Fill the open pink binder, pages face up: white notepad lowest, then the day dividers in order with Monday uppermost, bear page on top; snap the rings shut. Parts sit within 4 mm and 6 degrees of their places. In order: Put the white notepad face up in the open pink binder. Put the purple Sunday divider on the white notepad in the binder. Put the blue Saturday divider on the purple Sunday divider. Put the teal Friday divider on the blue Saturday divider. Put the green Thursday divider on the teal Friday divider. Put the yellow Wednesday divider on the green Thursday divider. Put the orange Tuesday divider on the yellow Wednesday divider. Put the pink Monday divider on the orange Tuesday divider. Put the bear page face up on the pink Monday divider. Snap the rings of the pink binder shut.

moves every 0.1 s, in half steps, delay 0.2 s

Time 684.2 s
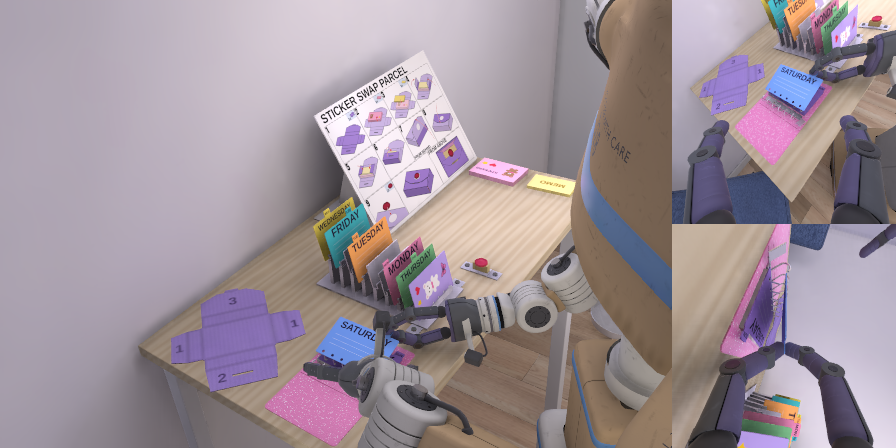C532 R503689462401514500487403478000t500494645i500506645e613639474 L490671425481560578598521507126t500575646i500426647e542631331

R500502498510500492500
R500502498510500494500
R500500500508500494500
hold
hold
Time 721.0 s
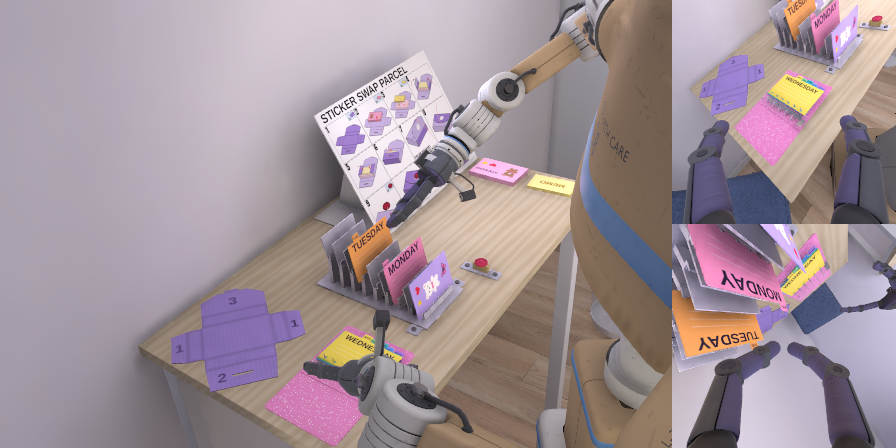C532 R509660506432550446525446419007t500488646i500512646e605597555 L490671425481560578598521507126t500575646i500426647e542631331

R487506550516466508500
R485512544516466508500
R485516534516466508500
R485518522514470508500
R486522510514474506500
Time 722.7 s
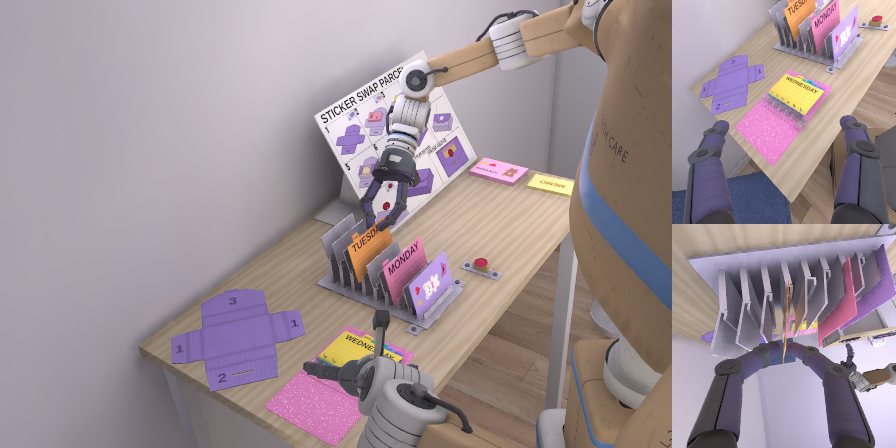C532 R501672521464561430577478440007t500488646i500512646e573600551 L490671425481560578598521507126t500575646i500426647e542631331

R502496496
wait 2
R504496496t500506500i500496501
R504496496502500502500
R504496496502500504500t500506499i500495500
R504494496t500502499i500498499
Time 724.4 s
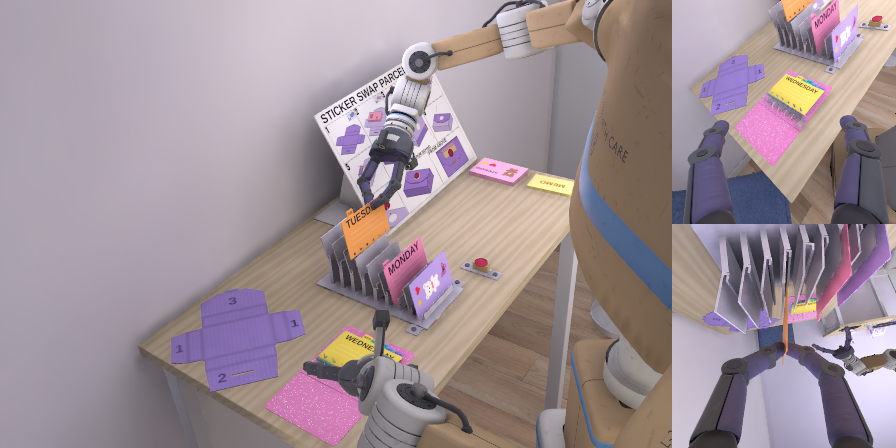C532 R499658522459554427577477440000t500495645i500507646e577596554 L490671425481560578598521507126t500575646i500426647e542631331

R497462466476526497500
R501474456476528495500
R503486448474528495500
R504496442472528495500
R504506436472530495500
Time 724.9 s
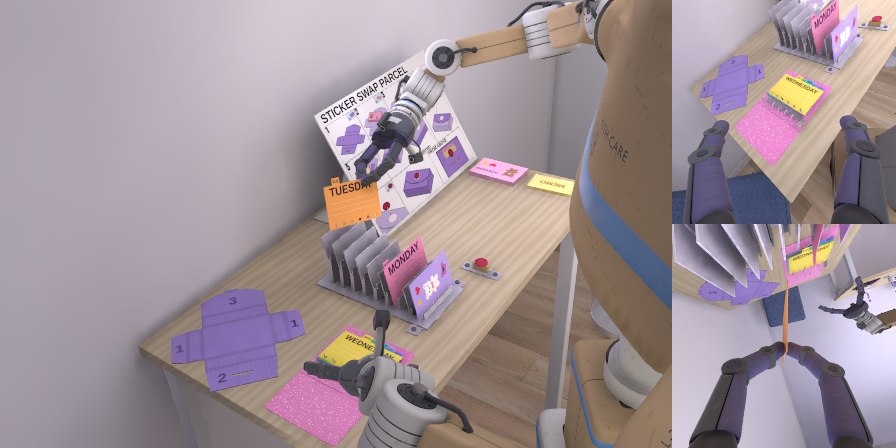C532 R497646517444537426564463433000t500495645i500507646e589599555 L490671425481560578598521507126t500575646i500426647e542631331

R506512430474530495500
R508518426474530495500
R510524424474530495500
R510528422474530495500
R510532422474528495500
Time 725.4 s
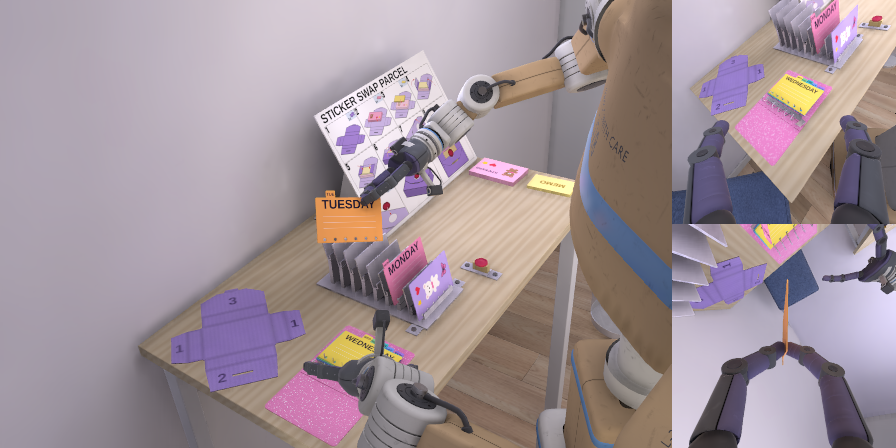C532 R497648500427523436543443430000t500495645i500507646e603614546 L490671425481560578598521507126t500575646i500426647e542631331

R510538422474528495500
R510540424474528495500
R510546426474528495500
R508550434476528493500
R508556438476530493500
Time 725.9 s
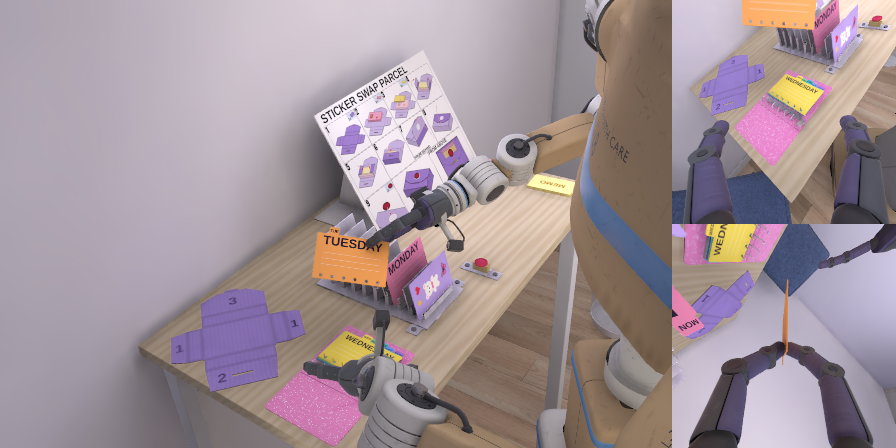C532 R499657481412514454521424438000t500495645i500507646e614631523 L490671425481560578598521507126t500575646i500426647e541631331

R506558446474530493500
R507562454474530495500
R505566462474530493500
R503562472476528493500
R503556478476528493500
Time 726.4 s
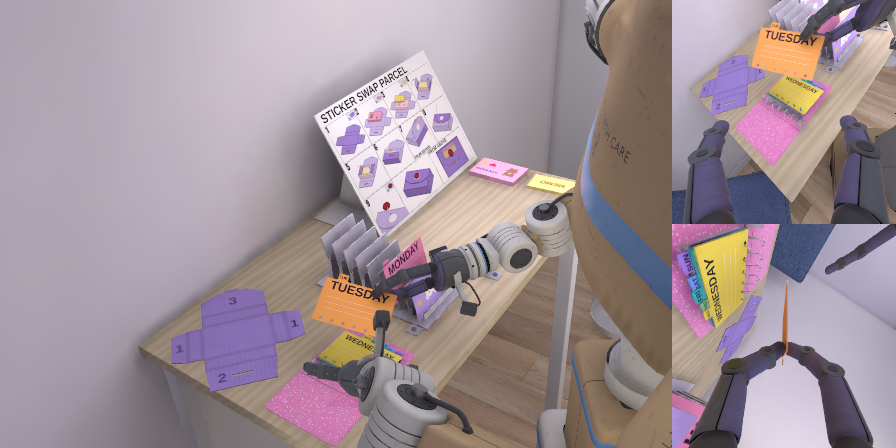C532 R500673466404511476501411455000t500495645i500507646e617639495 L490671425481560578598521507126t500575646i500426647e541631331

R504550484476526495500
R502538488478522495500
R502520494488514496500
R502504498496506498500
hold
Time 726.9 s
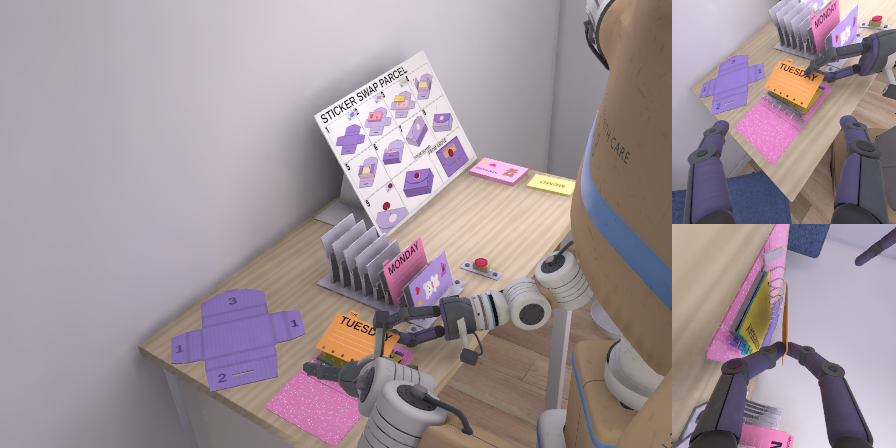C532 R500688461401513497488403477000t500495645i500507646e612640475 L490671425481560578598521507126t500575646i500426647e541631331

R502498502
hold
R500500500504500498500
R500502500508502496500
R502502500510502496500
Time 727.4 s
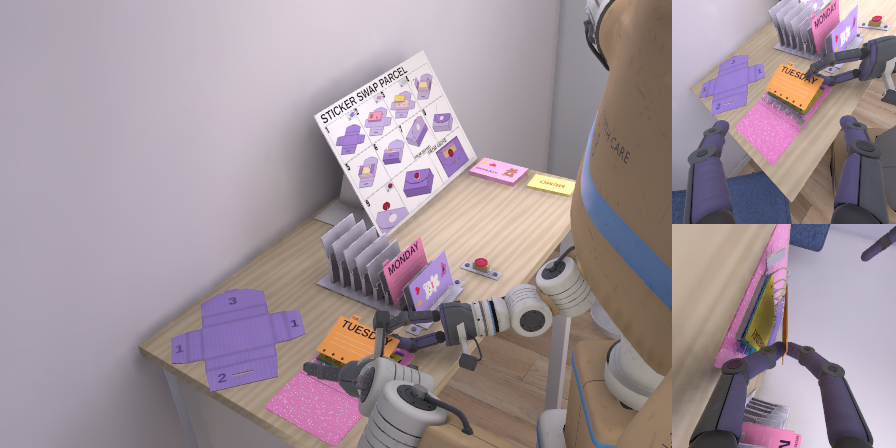C532 R501689460401514499486403479000t500495645i500507646e611640473 L490671425481560578598521507126t500575646i500426647e541631331

R502502498510500494500
R500500498510500492500e498500504
R500500498512500492500
hold
hold
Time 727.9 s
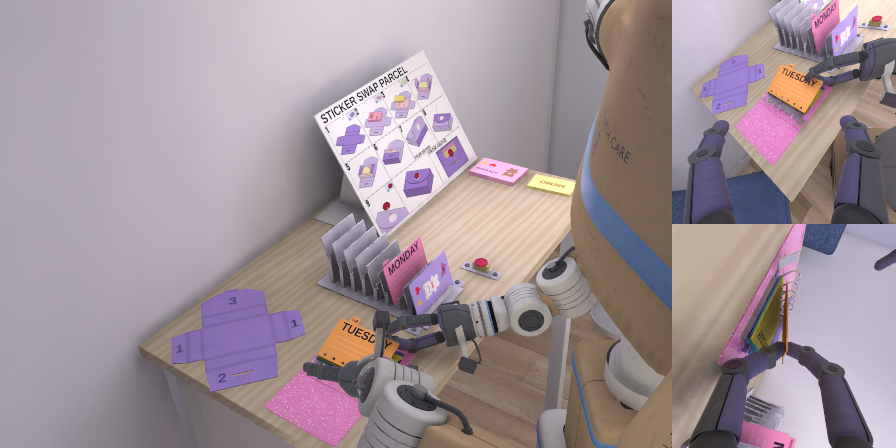C532 R500690460402520502480407470000t500495645i500507646e611640473 L490671425481560578598521507126t500575646i500426647e541631331

hold
hold
hold
R500500502
R500500504
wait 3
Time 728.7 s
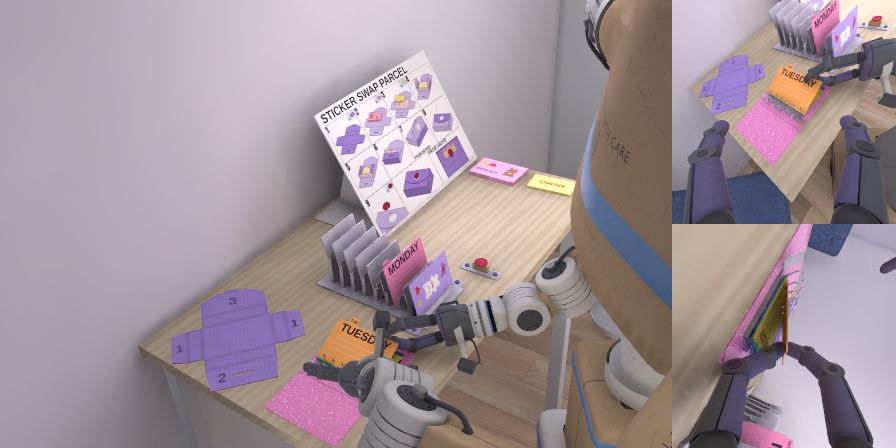C532 R500691460402521502479407468000t500495645i500507646e611640473 L490671425481560578598521507126t500575646i500426647e542631331

R502496500500500496500t500507497i500489495
R500494500500500492500t500499500i500499500
R500496500499500482500t500498500i500502500
R500498500499500472500t500497500i500503500e508500506
R508498504499500466500
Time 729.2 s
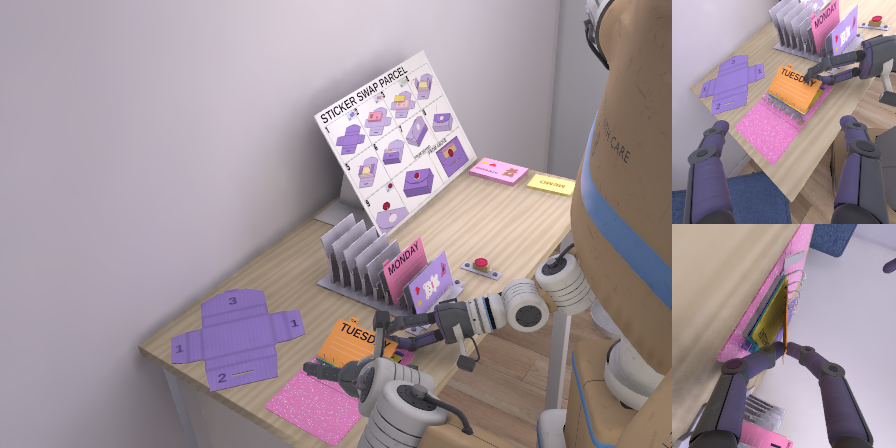C532 R500691460403526502475408468000t500493646i500508646e612640473 L490671425481560578598521507126t500575646i500426647e542631331

R516498506499500466500i500502500
R524488505499500472500i500501500
R528476509501500482500
R532468515506490492500t500498500
R531464521510480500500
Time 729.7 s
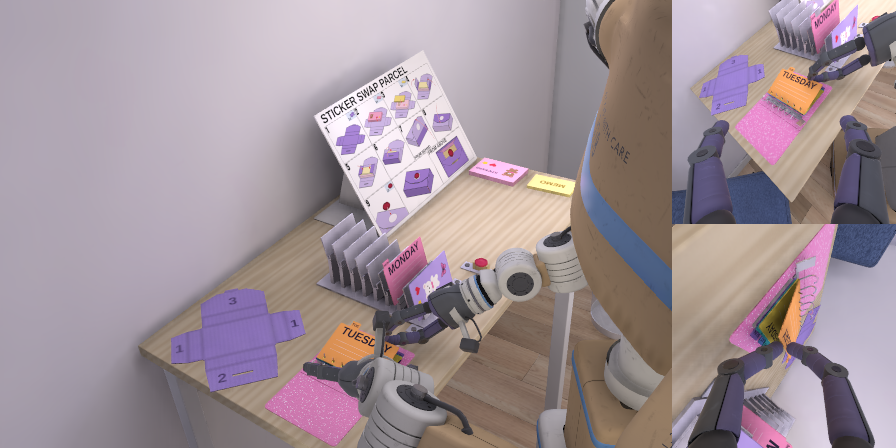C532 R503690461414551502451419469003t500491646i500511646e616639473 L490671425481560578598521507126t500575646i500426647e541631331

R529460527512472506500t500498500
R527456533514468508500i500501500
R527456537516466510500t500499500
R525456539516466510500
R521458543516464510500
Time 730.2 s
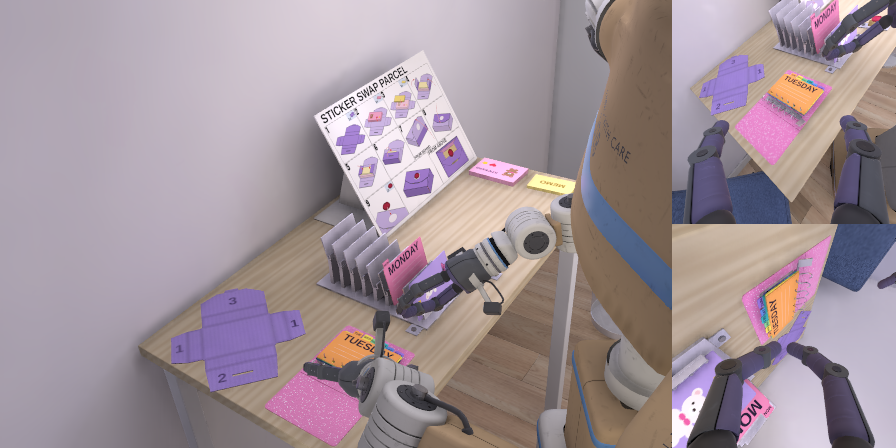C532 R511680468414550488461422450006t500489646i500511646e625637487 L490671425481560578598521507126t500575646i500426647e541631331

R517460548518464507500
R513464550516464508500
R511466552516464508500
R510470554516464508500
R508474556516466508500
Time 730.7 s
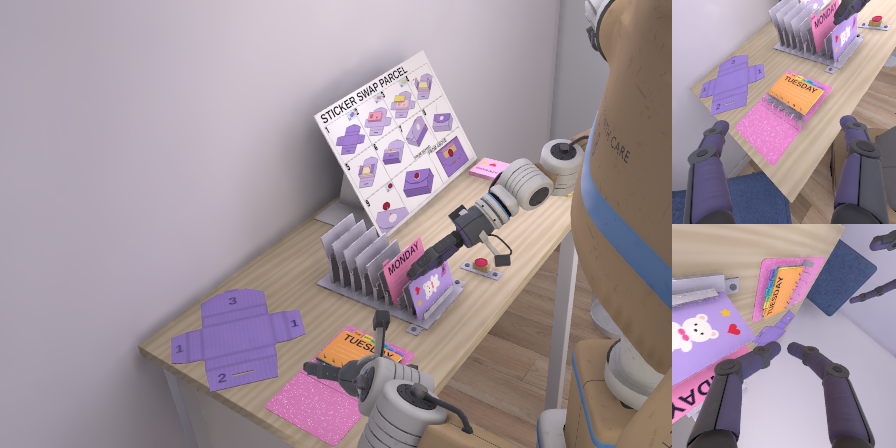C532 R516670480418548469486430430007t500488646i500512646e626629518 L490671425481560578598521507126t500575646i500426647e541631331

R508478558516466508500
R506480556516466510500
R504486554516466508500
R504490554516464508500
R503494552516466508500
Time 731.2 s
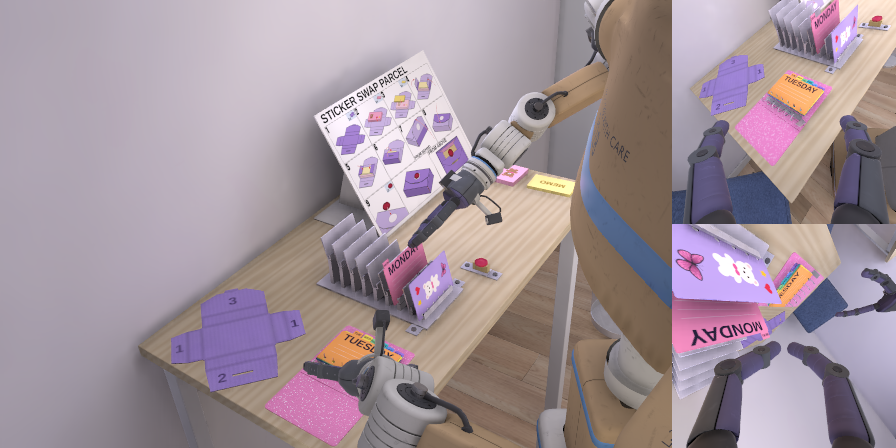C532 R517664495427548451516442420007t500488646i500512646e619612543 L490671425481560578598521507126t500575646i500426647e541631331

R501498550518464509500
R503504544518464507500
R501510540518466507500
R501516532518466507500
R501520526516466508500
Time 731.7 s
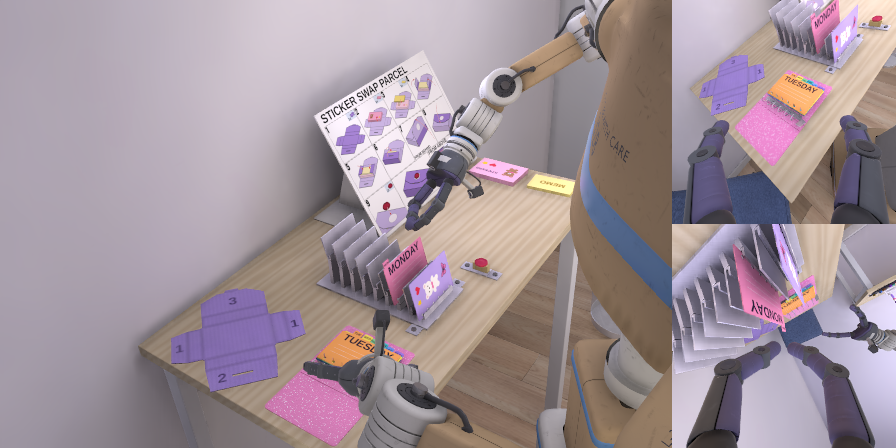C532 R518665508443552437546457422007t500488646i500512646e609599554 L490671425481560578598521507126t500575646i500426647e542631331

R498524516514470506500
R498526504514474506500
R496528490516472506500
R493528480516472506500
R493522478512482506500
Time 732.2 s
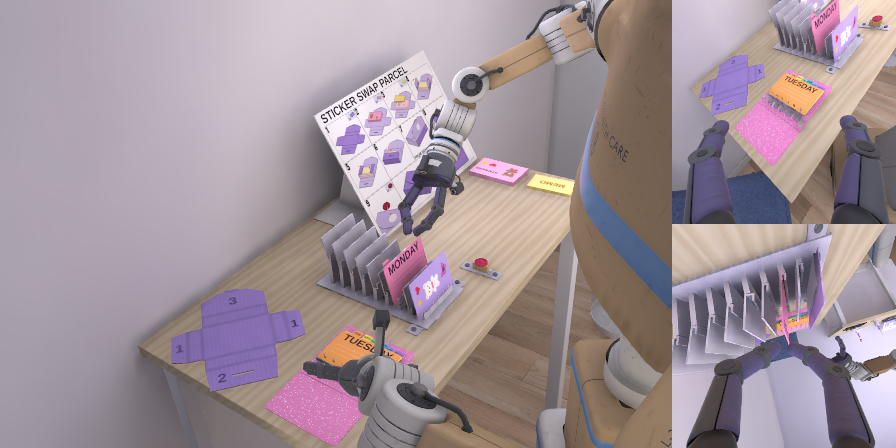C532 R518672513458558430569470434007t500488646i500512646e597600555 L490671425481560578598521507126t500575646i500426647e542631331

R497516482506492504500
R502508490
hold
hold
hold
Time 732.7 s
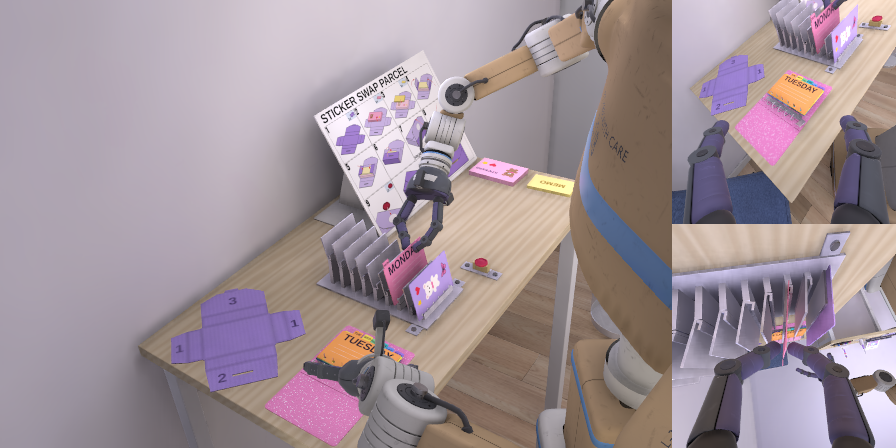C532 R517677509464561430577477441007t500488646i500512646e590604553 L490671425481560578598521507126t500575646i500426647e542631331

hold
R502496496
hold
R502496496
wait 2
R504496496502500502500t500504500i500496500
hold
R504496496502500502500t500504500i500496500
R504496498502500504500t500504500i500495500
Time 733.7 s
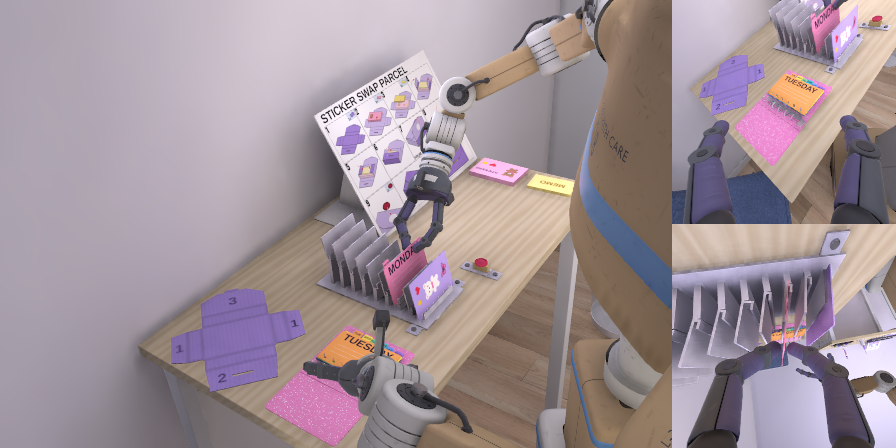C532 R517677508463562430577478440003t500490646i500510646e590604553 L490671425481560578598521507126t500575646i500426647e542631331

R504494498t500502499i500496498
R504494496502500502500t500507496i500488494
R500488498t500512493i500481489
R498476500498500500500t500514493i500480489
R494452504492502500500
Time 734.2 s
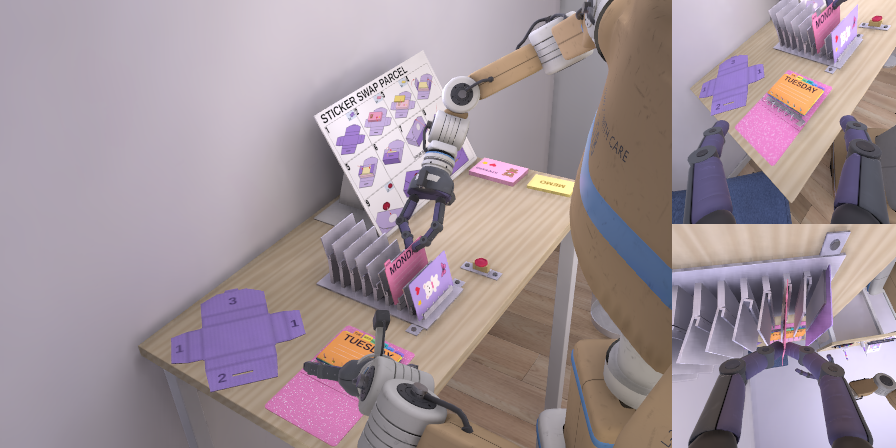C532 R517677508462562431578481440000t500493645i500506646e592603553 L490671425481560578598521507126t500575646i500426647e542631331

R490430508486504502500i500481490
R488420512478504509500
R488420510472508515500
R486432500474516511500
R486444486476522501500
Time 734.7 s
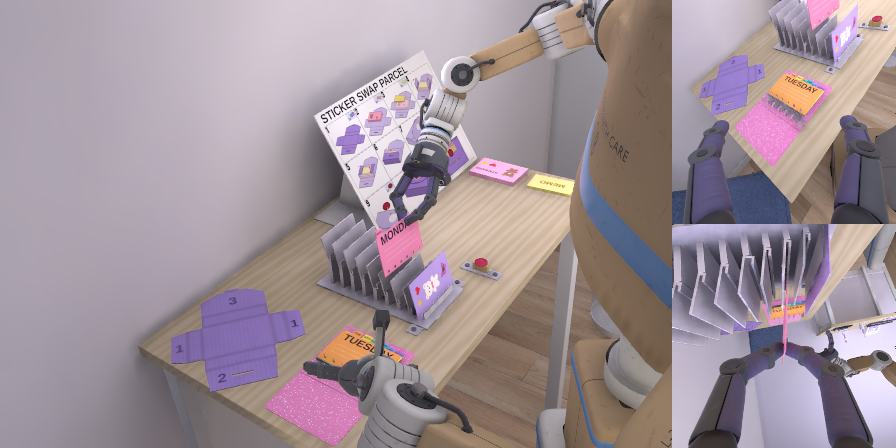C532 R514661511458552425577476440000t500494645i500506645e593598556 L490671425481560578598521507126t500575646i500426647e542631331

R485458474474526497500
R487470466474528495500
R489482458474528495500
R489490452474528495500
R489498448474530495500
